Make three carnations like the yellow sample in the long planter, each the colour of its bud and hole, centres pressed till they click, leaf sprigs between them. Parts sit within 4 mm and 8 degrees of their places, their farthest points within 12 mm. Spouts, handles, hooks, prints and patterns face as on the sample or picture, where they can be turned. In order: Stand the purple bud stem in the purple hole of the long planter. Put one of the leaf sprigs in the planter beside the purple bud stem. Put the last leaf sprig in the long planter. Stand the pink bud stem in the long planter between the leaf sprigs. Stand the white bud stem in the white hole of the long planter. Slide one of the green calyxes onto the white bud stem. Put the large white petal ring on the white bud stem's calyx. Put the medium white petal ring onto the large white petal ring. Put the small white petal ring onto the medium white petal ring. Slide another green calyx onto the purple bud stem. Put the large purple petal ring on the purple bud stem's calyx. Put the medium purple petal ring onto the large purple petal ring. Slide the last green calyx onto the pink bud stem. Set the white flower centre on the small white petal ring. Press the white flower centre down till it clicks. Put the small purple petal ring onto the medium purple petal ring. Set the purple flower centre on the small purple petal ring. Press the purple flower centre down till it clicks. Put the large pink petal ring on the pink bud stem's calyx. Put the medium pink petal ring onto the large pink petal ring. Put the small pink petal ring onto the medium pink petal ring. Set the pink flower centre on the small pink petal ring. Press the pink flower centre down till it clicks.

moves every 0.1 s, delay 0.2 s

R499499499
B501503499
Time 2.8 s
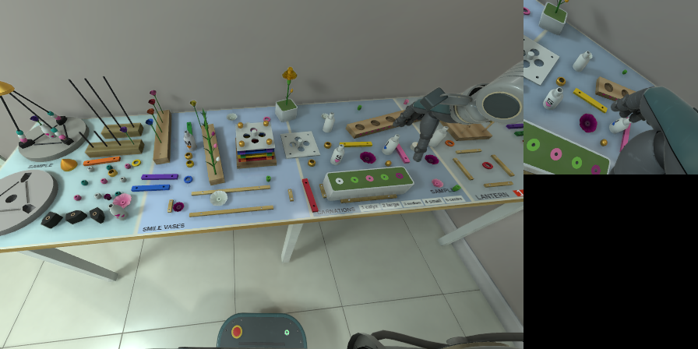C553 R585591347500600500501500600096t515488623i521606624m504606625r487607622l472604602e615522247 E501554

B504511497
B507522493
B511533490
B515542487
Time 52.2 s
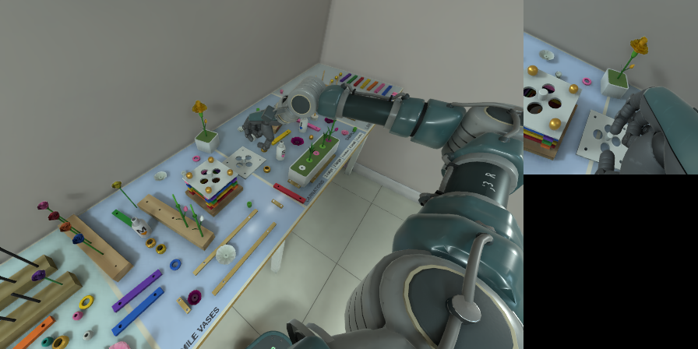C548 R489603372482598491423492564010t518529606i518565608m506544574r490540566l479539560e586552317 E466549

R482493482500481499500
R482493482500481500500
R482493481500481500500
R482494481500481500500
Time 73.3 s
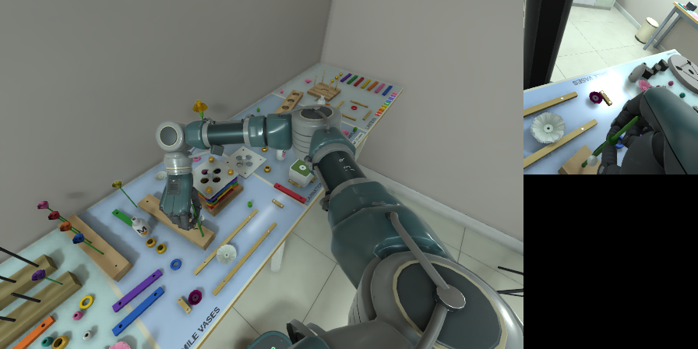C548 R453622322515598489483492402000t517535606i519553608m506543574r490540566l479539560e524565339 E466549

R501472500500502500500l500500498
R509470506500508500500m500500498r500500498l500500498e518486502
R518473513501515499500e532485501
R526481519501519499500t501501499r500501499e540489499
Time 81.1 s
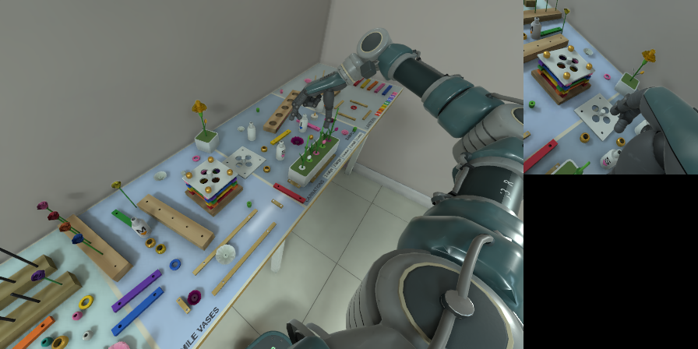C548 R533589385487598483405492529091t517492624i521603625m507594626r490540566l478539559e590552313 E466549

hold
Ri501501500
hold
hold
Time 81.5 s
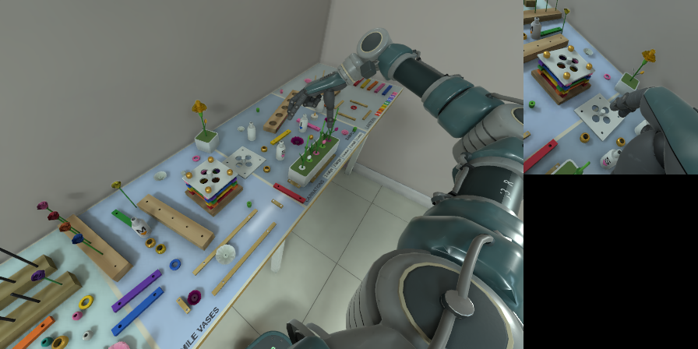C548 R533589385487598483405492529096t515488623i524606624m506606625r490540566l478539559e590552313 E466549

hold
R483499506501493499500t500507502i500497501m500497500
R467500512502486498500t500513501i500492501m500491500
R457504512503483498500t500516501i500489501m500488500
R458508506503483499500i500488500m500488500
R462511496503483499500t500510500i500489500m500488500
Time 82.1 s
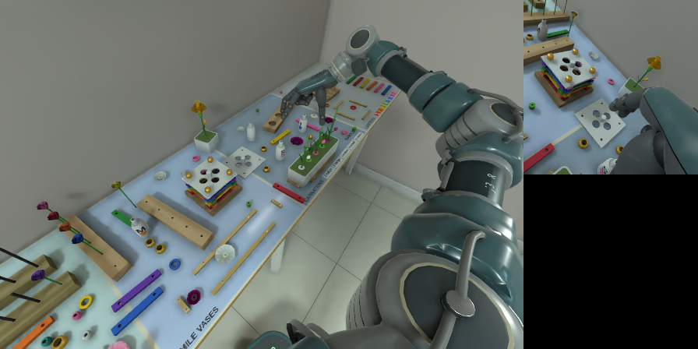C548 R524590389491598483402494516089t515497625i524600626m506601625r490540566l478539559e579553323 E466549

R466515487504483499500t500512500i500489500m500488500
R470518478504483499500t500513500i500488500m500488500e490495507
R475519471503483499500i500489500m500488500
R480518467503483500500t500503500i500495500m500495500
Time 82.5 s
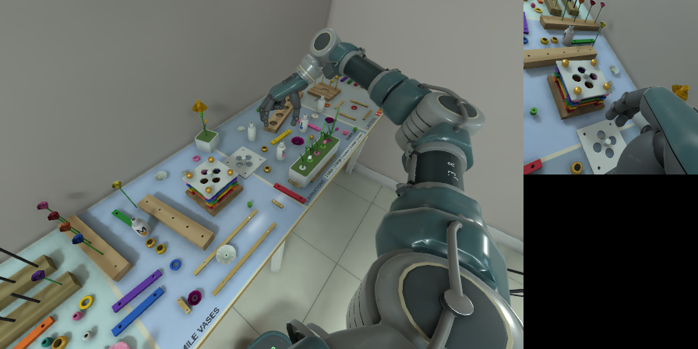C548 R506597385497599487401495486055t515513624i524584626m506584625r490540566l478539559e571554328 E466549

R483519465503483500500t500502500i500495500m500495500
R485519464503484500500t500502500i500498500m500499500r500500499
R485519464503484500500t499500500i500498500m500498500r499500500
R484519465503483501500t500502500i500498500m500498500
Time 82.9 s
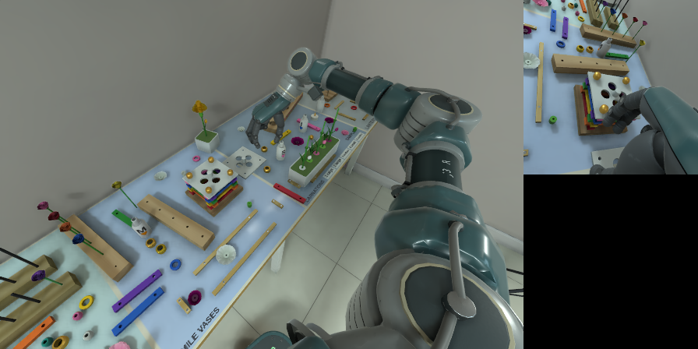C548 R499605373500600491407497464045t515517624i524577626m506577625r490540566l478539559e572555327 E466549

R482520466502483501500t500501500i500499500m500499500
R480523469502483501500t501500500e491504505
R481526473503483501500e487506507
R485530480503483501500t500499500e485511507
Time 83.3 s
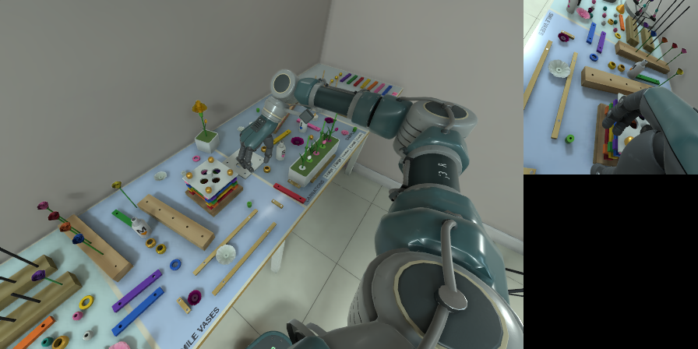C548 R492614359501600495419498442041t515519624i524575626m506575625r490540566l478540559e570558329 E466549

R490534487503484501500e485513506
R495524494502490501500
R498510498
hold
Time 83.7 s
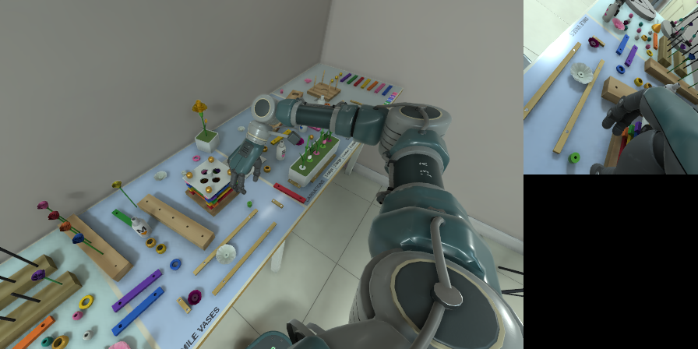C548 R486628352500600500436500424042t515518624i524575626m506575625r490540566l478540559e565562331 E466549

hold
hold
hold
R500511499t500503500i500497500m500497500
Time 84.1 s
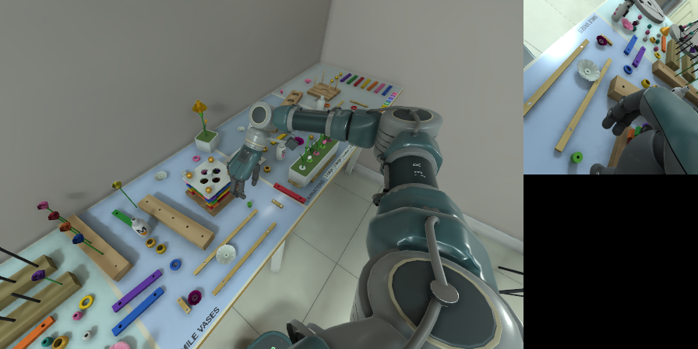C548 R486628352500600500436500423042t515518624i524575626m506575625r490540566l478540559e564562331 E466549

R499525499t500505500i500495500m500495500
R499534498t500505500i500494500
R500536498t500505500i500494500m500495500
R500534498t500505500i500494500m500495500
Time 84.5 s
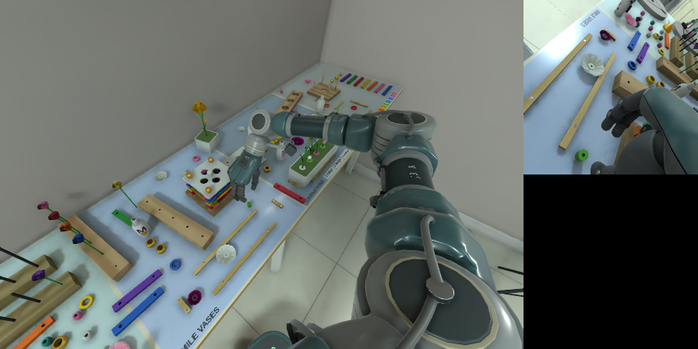C548 R486640352500600499436500424033t515522625i524570626m506570625r490540566l478540559e563566331 E466549

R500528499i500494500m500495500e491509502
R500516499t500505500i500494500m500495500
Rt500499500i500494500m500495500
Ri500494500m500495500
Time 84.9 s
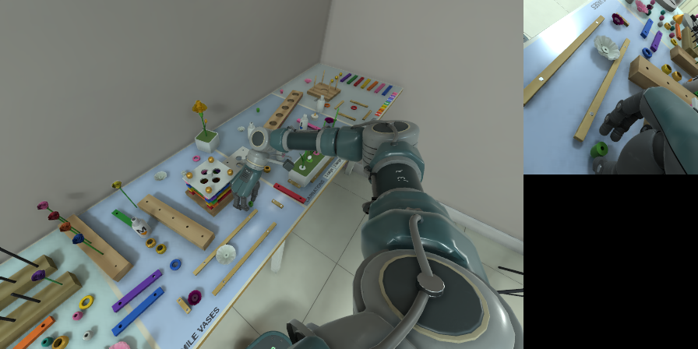C548 R486650352500600500436500424023t515527625i524563626m506565625r490540566l478540559e560570332 E466549

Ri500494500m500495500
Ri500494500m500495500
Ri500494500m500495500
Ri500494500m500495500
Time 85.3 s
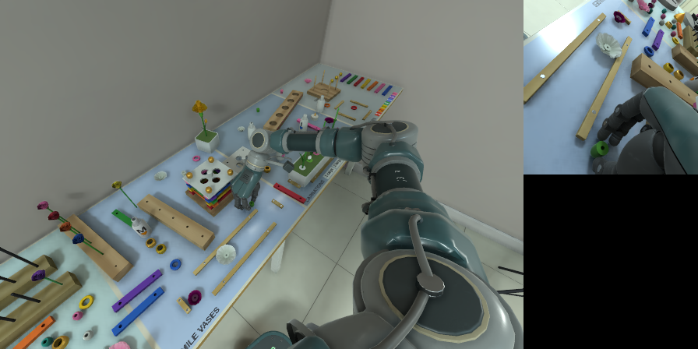C548 R486650352500600500436500424018t515525625i524556626m506559625r490540566l478540559e560570332 E466549

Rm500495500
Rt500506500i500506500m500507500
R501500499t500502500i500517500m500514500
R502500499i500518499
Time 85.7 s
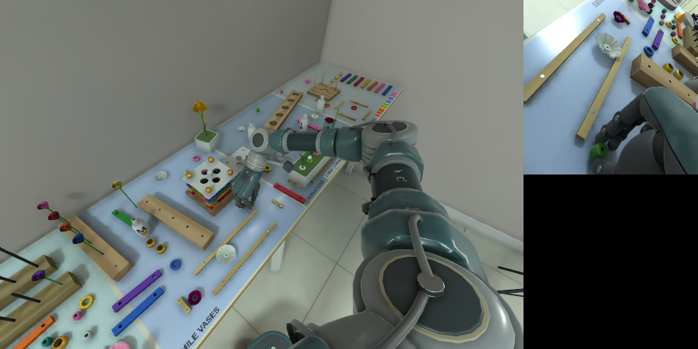C548 R486650352500600500436500424014t515525625i524552626m506555626r490540566l478540559e560570332 E466549

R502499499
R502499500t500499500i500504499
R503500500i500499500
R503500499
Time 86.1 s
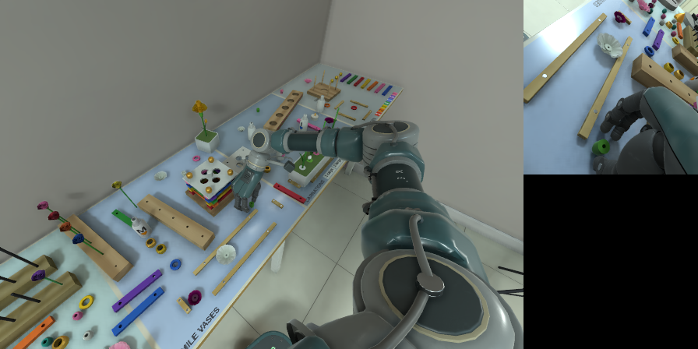C548 R487650352500600500436500424027t515527625i524569625m506568626r490540566l478540559e560570332 E466549

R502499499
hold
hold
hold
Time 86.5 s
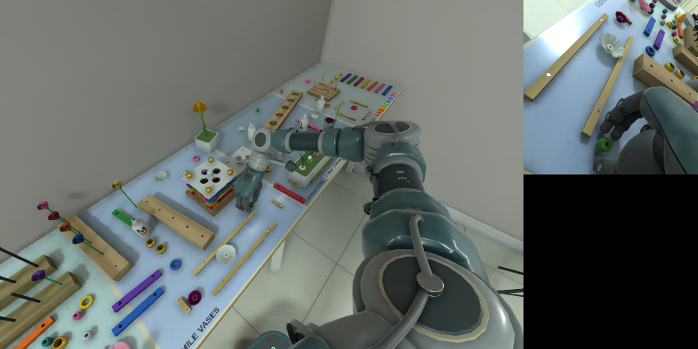C548 R488650353500600500436500424027t515526625i524568625m506568626r490540566l478540559e561570331 E466549

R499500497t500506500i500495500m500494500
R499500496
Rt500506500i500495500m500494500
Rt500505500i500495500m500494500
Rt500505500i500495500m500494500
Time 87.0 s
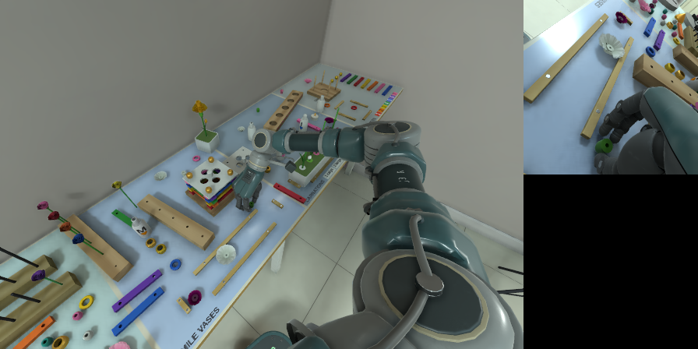C548 R487650352500600500436500424016t515532625i524563625m506563626r490540566l478540559e561570331 E466549

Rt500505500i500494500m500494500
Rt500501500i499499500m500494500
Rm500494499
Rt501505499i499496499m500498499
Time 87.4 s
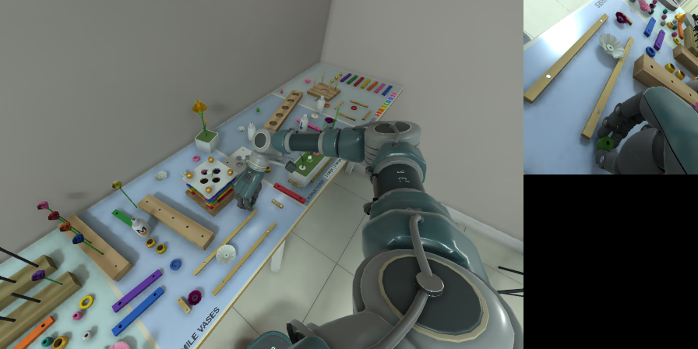C548 R488650352500600500436500424009t515534625i524559626m506556626r490540566l478540559e561570331 E466549

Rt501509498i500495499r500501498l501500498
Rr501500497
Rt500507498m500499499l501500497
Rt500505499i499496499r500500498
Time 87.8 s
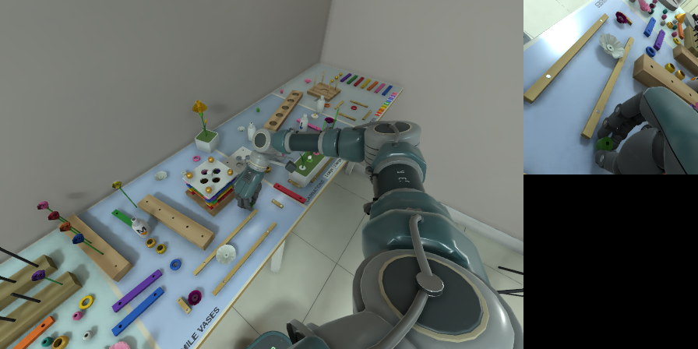C548 R488650352500600500436500424007t515535625i525559626m506556626r490540564l479540558e561570331 E466549

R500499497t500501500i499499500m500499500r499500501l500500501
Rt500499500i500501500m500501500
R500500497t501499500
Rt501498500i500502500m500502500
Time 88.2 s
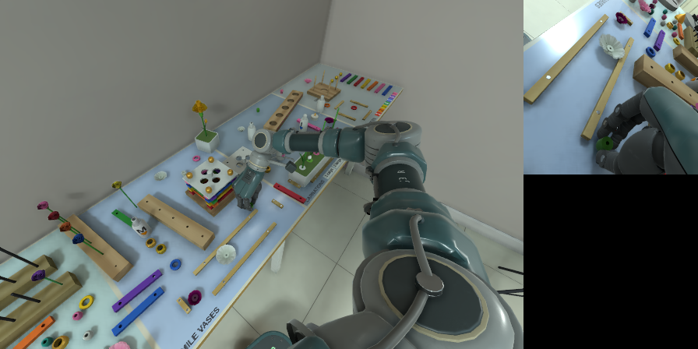C548 R488650352500600500436500424009t514534625i524560626m506556626r490540564l479540558e561570331 E466549

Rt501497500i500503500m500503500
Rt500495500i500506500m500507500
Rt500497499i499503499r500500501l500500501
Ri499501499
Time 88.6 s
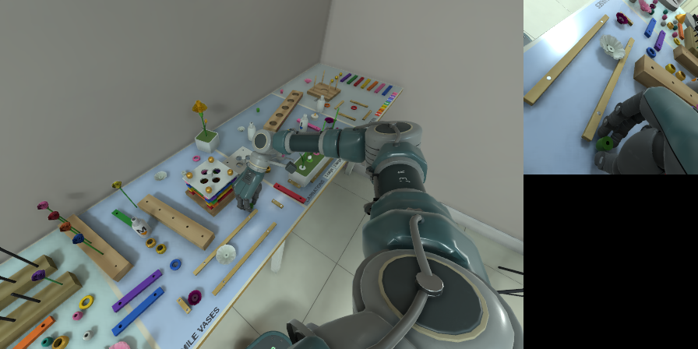C548 R488650351500600500436500424016t515531625i525563626m506560626r490540564l479540558e561570331 E466549

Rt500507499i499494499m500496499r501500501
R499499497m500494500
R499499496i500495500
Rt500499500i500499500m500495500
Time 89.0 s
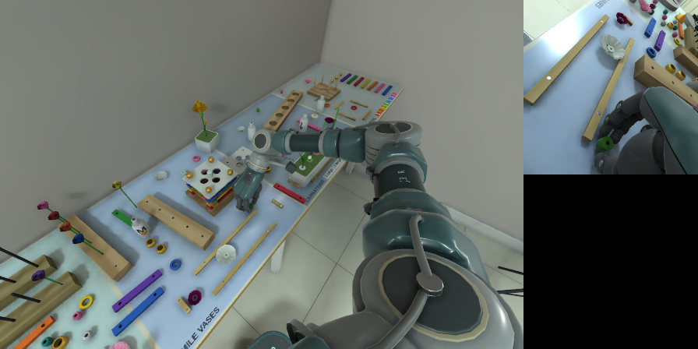C548 R487650351500600500436500424011t515534624i524561625m506559626r490540566l478540559e562570331 E466549

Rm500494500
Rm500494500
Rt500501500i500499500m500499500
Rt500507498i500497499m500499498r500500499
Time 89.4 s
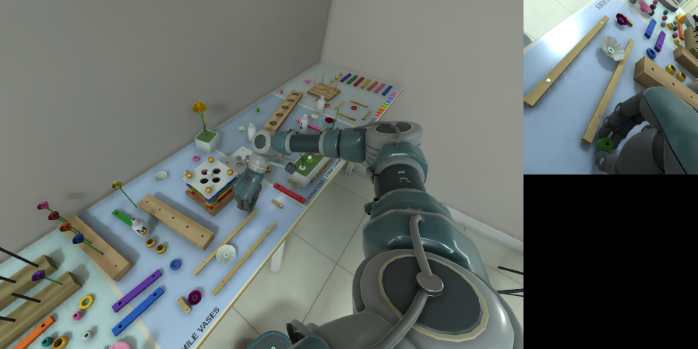C548 R487650351500600500436500424010t515532625i524560625m506554626r491540566l478540559e562570331 E466549

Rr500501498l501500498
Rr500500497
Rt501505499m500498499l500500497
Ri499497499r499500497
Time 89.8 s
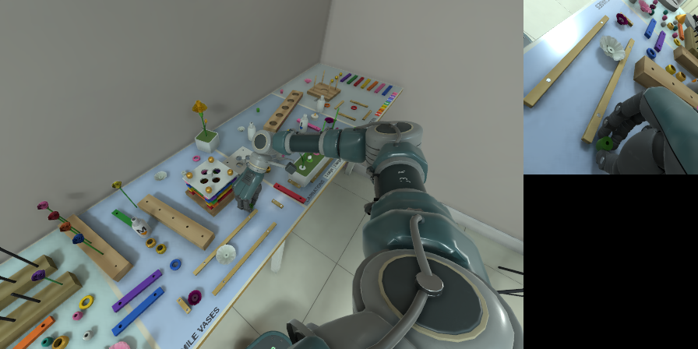C548 R487650351500600500436500424008t515534624i524560625m506555625r491540564l479540558e562570331 E466549

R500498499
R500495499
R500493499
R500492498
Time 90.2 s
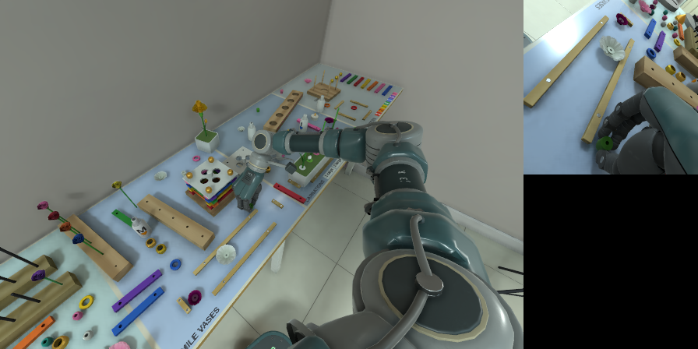C548 R487649351500600500436500424008t515534624i524560625m506555625r490540561l478540556e562570331 E466549

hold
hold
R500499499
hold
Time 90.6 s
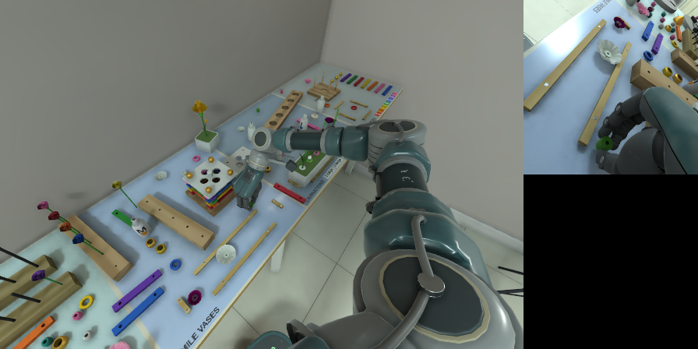C548 R487647351500600500436500424008t515534624i524560625m506555625r490540561l478540556e563569331 E466549

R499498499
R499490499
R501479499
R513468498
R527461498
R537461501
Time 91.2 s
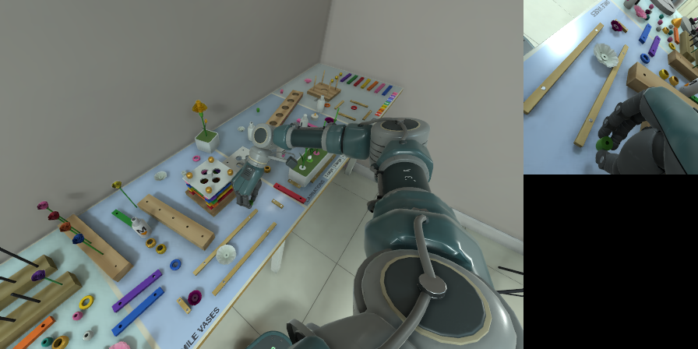C548 R488641351500600500436500424008t515534624i524560625m506555625r490540561l478540556e566566330 E466549

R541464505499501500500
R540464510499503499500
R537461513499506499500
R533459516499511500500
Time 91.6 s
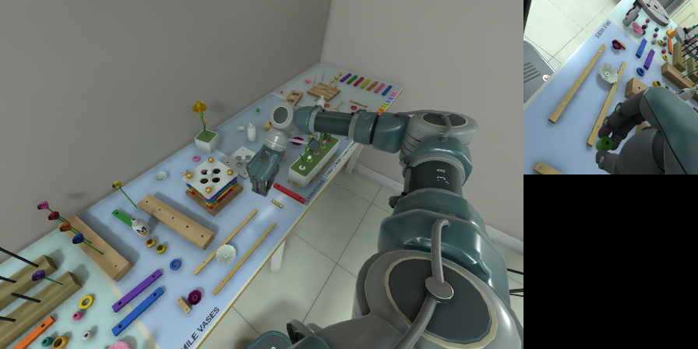C548 R504625352500600500435500424008t515534624i524560625m506555625r490540561l478540556e579559323 E466549

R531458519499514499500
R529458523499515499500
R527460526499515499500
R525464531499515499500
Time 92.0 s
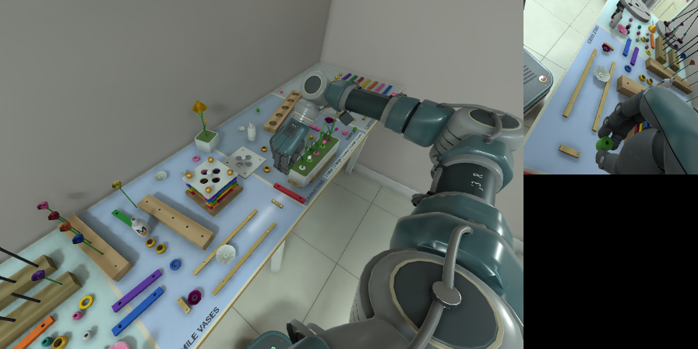C548 R519607360501600498423499436008t515534624i524560625m506555625r490540561l478540556e586554317 E466549

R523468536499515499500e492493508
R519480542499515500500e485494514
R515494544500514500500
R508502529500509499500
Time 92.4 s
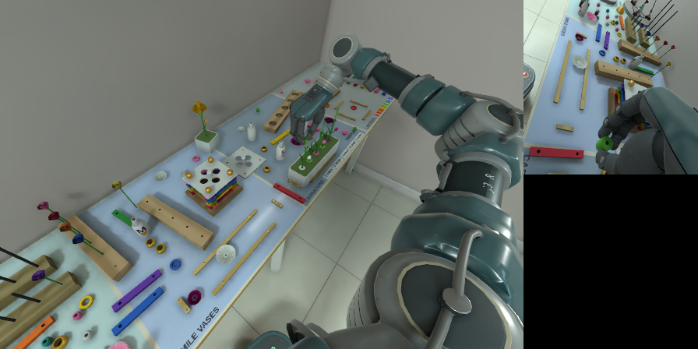C548 R531592378500600496409498459008t515534624i524560625m506555625r490540561l478540556e583552320 E466549

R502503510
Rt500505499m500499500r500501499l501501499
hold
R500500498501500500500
